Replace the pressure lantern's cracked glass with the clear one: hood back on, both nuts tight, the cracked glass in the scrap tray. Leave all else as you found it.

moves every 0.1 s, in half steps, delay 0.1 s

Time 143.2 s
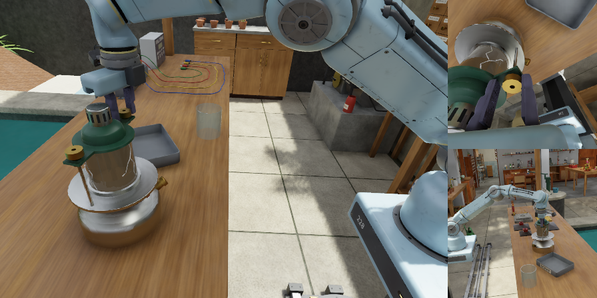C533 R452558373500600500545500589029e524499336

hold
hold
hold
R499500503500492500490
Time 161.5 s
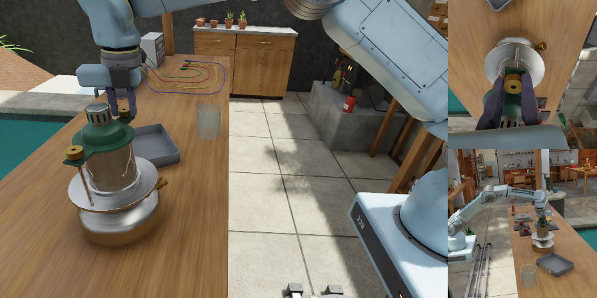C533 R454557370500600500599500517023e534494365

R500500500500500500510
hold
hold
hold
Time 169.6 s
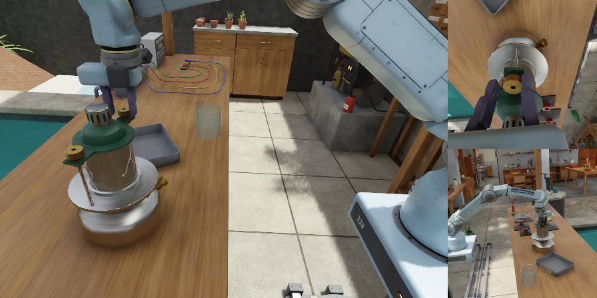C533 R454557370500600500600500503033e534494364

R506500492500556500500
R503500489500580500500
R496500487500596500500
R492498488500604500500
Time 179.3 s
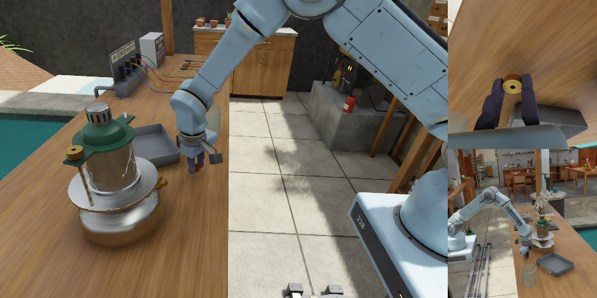C533 R483609387500600500442500419024e532497366

R500518500
hold
R500504500
hold
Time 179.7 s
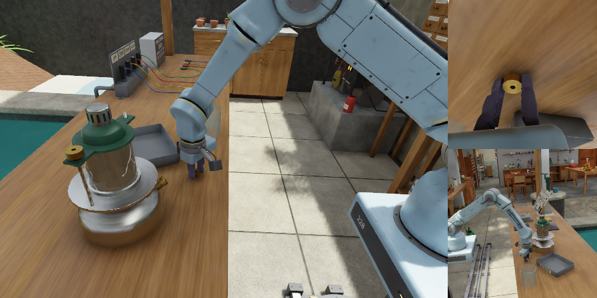C533 R483612387500600500442500419024e531498366

R500504500500500500510
hold
hold
hold
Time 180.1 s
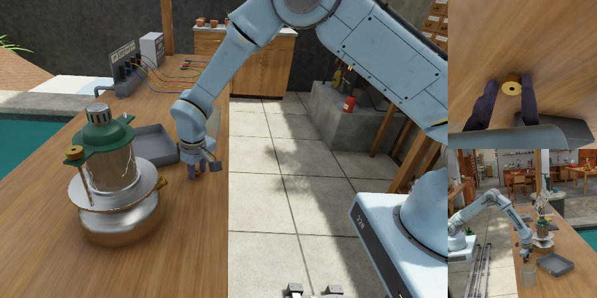C533 R483612387500600500442500419035e531499366

R500498500
R497482497500502500500
R494458494500508500500
R486430488499530504500
R476412483501556510500
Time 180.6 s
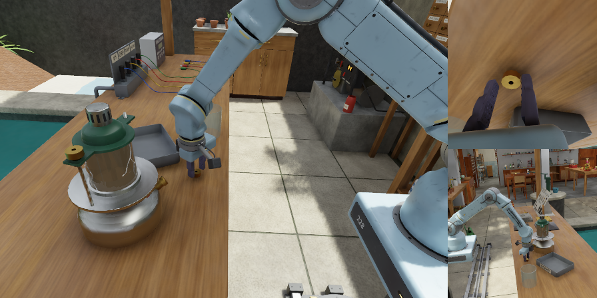C533 R482606386500600500437500422035e534494363

R464398474500576521500
R454394462500584534500
R451388459497586543500
R452388456491584549500
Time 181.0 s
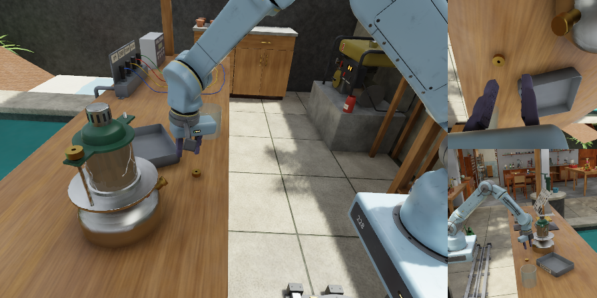C533 R474584379482598506406484468035e541480348

R453386458480584548500
R457388457472582543500
R461396458465578528500
R462396453457578518500
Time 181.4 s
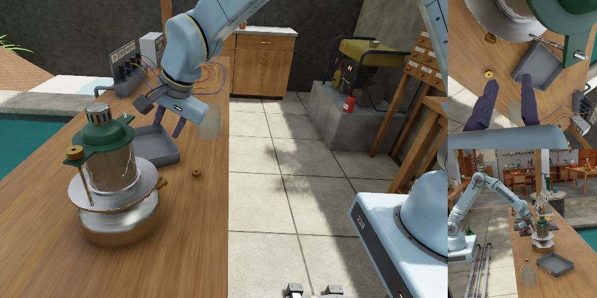C533 R465560370456589511417455533035e550471334

R463402451456576506500
R463410449454576494500e485514454
R466432446461570483500e467528471
R470462451473558475500e453542479
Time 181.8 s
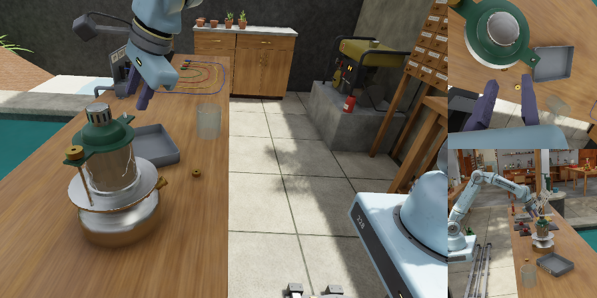C533 R457539359461592506452474584035e548473324

R472476452478550471500
R468492447480552471500
R467518441483558472500
R465536438487560473500
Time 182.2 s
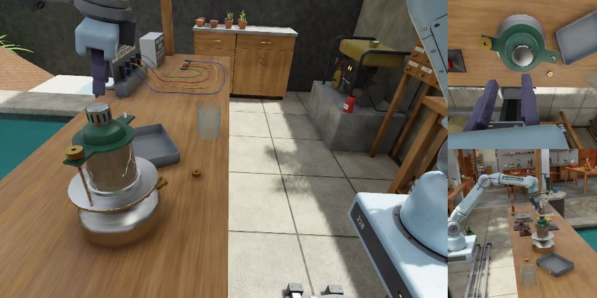C533 R450534348483598502488496599035e534487321

R470542447491554478500
R479542461494544489500
R489528478499528496500
hold
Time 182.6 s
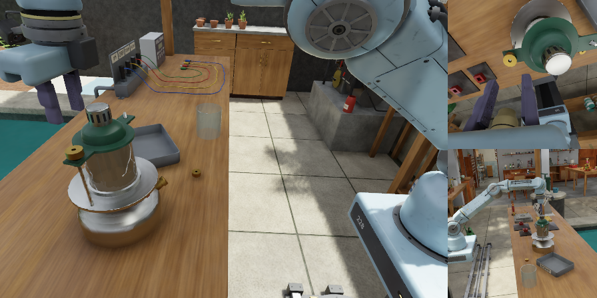C533 R444543338496600500525501597035e525500319

hold
hold
R502518499497512499500
R504536501499524496500
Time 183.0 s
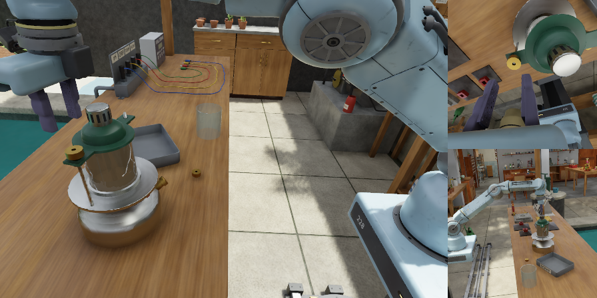C533 R444543337496600500528501596035e525500319

R504552501498526494500
R504556499499524496500
R503546501499516498500
R502534499
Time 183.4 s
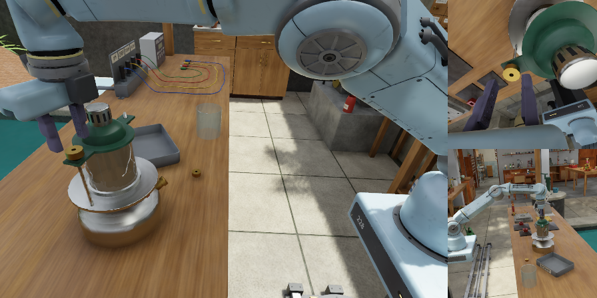C533 R445554337500600500545501589035e524503316

R499518496
R496504493
hold
hold
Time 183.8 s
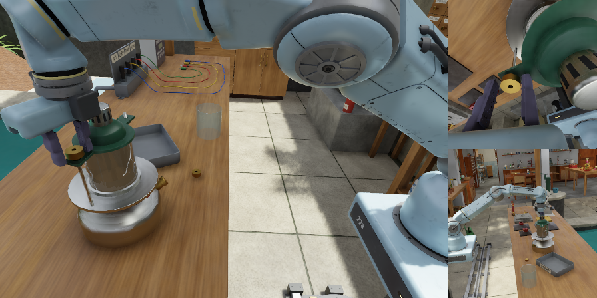C533 R445558336500600499546501589035e523504315

R500500500
hold
R500500500500500500482
hold
hold
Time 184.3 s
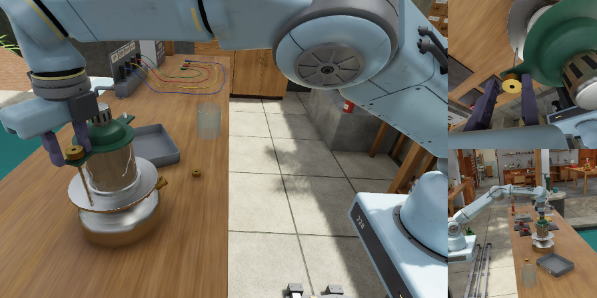C533 R445558336500600499546501589026e523504315

hold
hold
hold
R501500502502496499500
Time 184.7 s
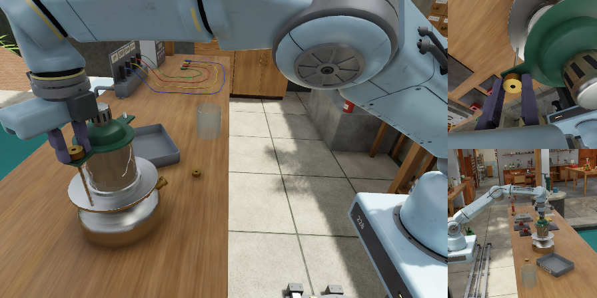C533 R445558336500600499546501589024e523504315

R498500501502474499490
R494500502502448499500
R492500501500420500500
R490500501500400500500
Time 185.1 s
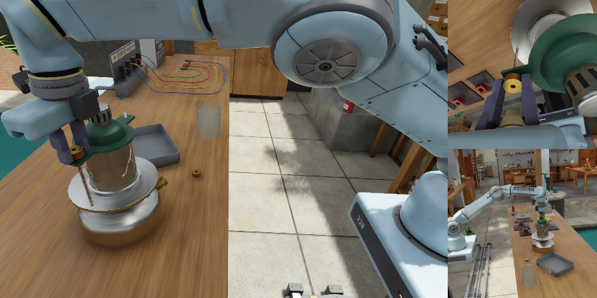C533 R444558336500600500512500599023e523504318

R489500499500390500500
R489500497502390499500
R490500495502392499500
R491500492502390499500
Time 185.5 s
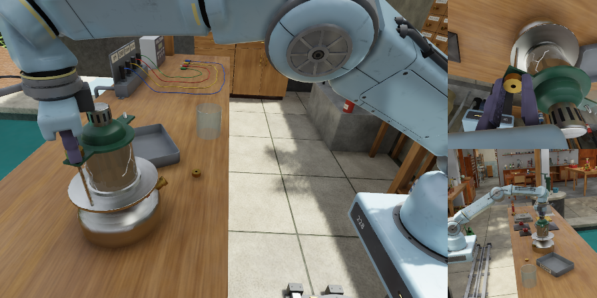C533 R441558336500600500435500576023e522505323

R493500492502390499500
R495500491502390499500
R499500490502392499500
R501500489502390499500
